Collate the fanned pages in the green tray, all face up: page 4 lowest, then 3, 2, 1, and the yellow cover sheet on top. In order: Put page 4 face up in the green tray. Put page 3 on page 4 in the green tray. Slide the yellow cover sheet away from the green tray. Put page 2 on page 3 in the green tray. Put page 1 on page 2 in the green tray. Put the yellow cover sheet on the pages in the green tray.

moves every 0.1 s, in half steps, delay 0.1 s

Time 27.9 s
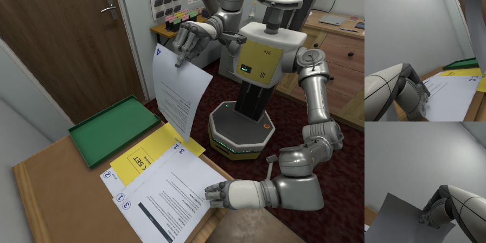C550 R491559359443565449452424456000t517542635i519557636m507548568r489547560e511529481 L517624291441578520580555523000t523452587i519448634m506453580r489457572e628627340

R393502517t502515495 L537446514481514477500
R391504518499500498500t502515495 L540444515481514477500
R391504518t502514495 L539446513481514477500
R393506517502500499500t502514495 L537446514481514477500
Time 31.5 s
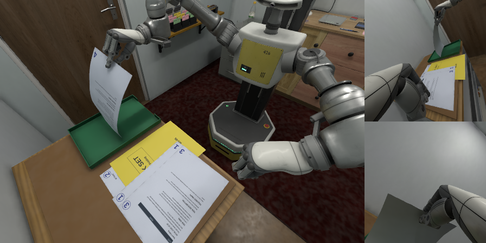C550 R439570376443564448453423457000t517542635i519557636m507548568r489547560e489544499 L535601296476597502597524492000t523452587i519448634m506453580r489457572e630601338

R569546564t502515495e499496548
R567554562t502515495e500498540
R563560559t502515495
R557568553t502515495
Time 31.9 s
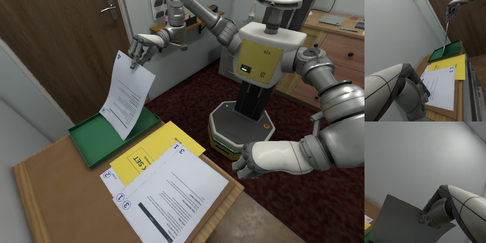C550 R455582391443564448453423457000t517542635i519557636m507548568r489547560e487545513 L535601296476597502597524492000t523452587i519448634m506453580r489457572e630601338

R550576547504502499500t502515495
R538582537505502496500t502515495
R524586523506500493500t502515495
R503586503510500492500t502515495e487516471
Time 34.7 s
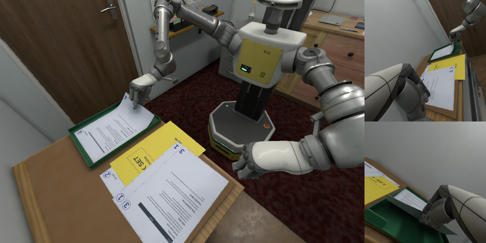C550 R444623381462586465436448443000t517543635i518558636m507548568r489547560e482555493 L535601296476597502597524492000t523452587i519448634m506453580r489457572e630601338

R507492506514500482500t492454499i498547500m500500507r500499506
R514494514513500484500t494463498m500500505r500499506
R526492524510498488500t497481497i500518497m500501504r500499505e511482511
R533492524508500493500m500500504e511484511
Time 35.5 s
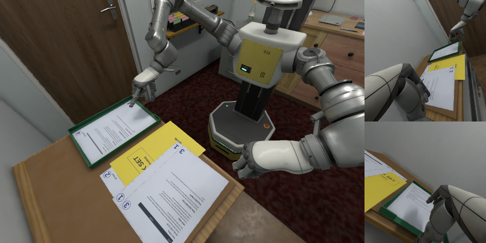C550 R453621383475594477430466437066t510495634i516607636m507547580r489543571e486550490 L535601296476597502597524492000t523452587i519448634m506453580r489457572e630601338

R568502438
R573502434
R573502434500498500500e537496422
R575504433
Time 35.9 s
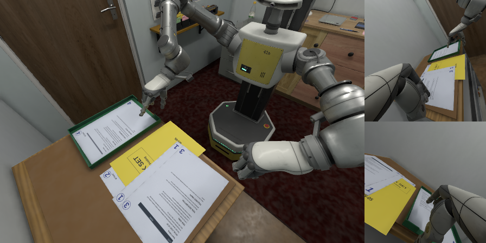C550 R466621370475594477431466436066t509495634i516607636m507547580r489543571e491549479 L535601296476597502597524492000t523452587i519448634m506453580r489457572e630601338

R574502431498498501500
R572504432
R571504432498498501500
R573502434
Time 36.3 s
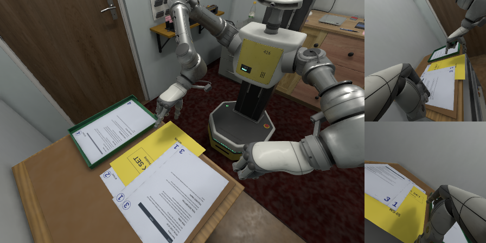C550 R482622355475594477432466435066t509495634i516607636m507547580r489543571e500549463 L535601295476597502597524492000t523452587i519448634m506453580r489457572e630601338

R573502434500498500500
R571504434500496500500
R569506435e554524434
R566510436
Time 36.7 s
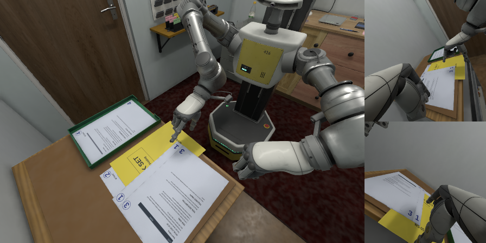C550 R500622338476594477433467434066t509495634i516607636m507547580r489543571e513554445 L535601295476597502597524492000t523452587i519448634m506453580r489457572e630601338

R557518442
R543530451498498501500
R531542458
R523546465
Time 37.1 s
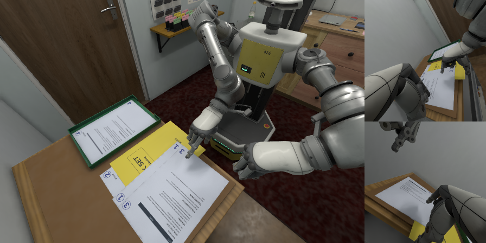C550 R511626326476594477433467433066t509495634i516607636m507547580r489543571e521560436 L536601295476597502597524492000t523452587i519448634m506453580r489457572e630601338

R518544474
R511534483
R504524494
R502516499
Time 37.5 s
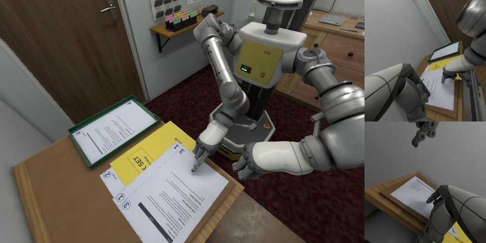C550 R515636319476594477434466433066t509495634i516607636m507547580r489543571e525569429 L535601295476597502597524492000t523452587i519448634m506453580r489457572e630601338

R501512502
hold
R500506504
Ri501499500
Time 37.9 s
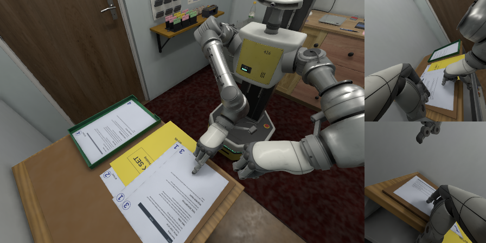C550 R515637319475594476434465434067t509495634i516608635m507547580r489543571e526569429 L536600296476597502597524492000t523452587i519448634m506453580r489457572e630601338

hold
Ri501498500
R501504504
R506506510i501497500
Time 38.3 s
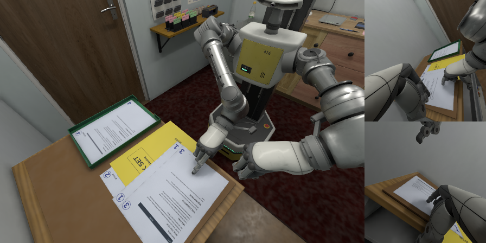C550 R515637319475594476434465434067t510495634i516609635m507547580r489543571e526569429 L535601295476597502597524492000t523452587i519448634m506453580r489457572e630601338

R515506518
R526506529i501494501
R534506538i500493502
R537506541i500492503
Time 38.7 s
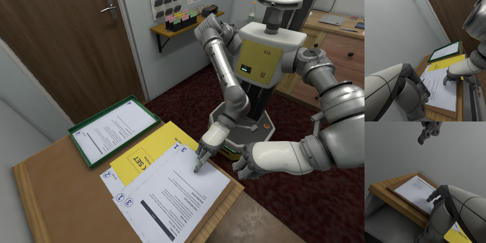C550 R519638323475594475434465434068t510495634i517612633m507547580r489543571e526565431 L535601295476597502597524492000t523452587i519448634m506453580r489457572e630601338

R536506538i500491503
R528508530i500489503
R519504523499500503500i500488503
R512498515488500513500i500487503
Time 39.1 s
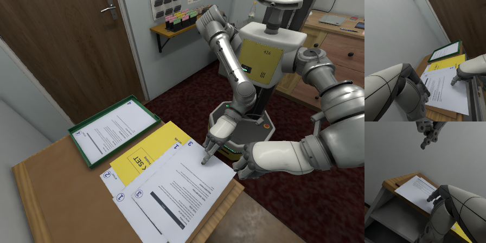C550 R525638329475593474434464434068t510495634i516612634m507547580r489543571e528560432 L535601295476597502597524492000t523452587i519448634m506453580r489457572e630601338

R507492508483500517500i500488503
hold
Ri500504499
Ri500508498
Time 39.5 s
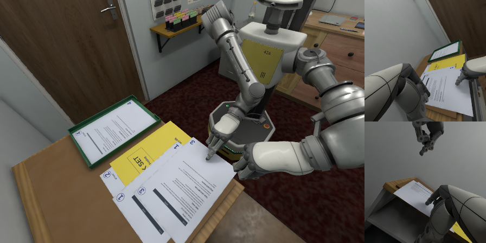C550 R526637330467588467438453437062t510495634i516599637m507547580r489543571e532558432 L536601295476597502597524492000t523452587i519448634m506453580r489457572e630601338

R500500504
R501500504498500501500t501504500i500501499
R501500502495500504500t501507501i500495500
R498500501491498510500t502509500i500492500
